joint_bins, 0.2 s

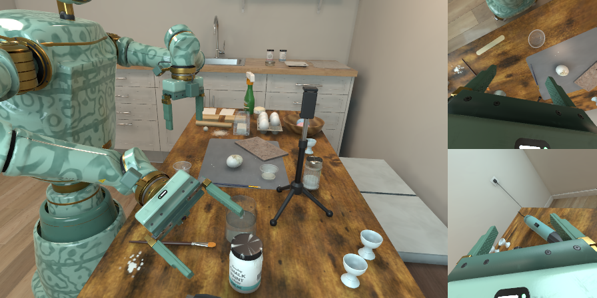R joints 98 73 -117 113 17 -87 -10, 579 -488 172, 81 -54 -22, -57 -67 -48, 110. L joints 93 -2 -71 89 134 -139 -75, 443 -68 218, -1 0 -100, 58 81 0, 103. Torso joints 251. Camera 625 -832 482, -8 91 -41, 100 10 2

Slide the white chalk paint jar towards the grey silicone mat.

116 122 107 125 77 142 115 255 118 121 129 125 117 127 54 239 129
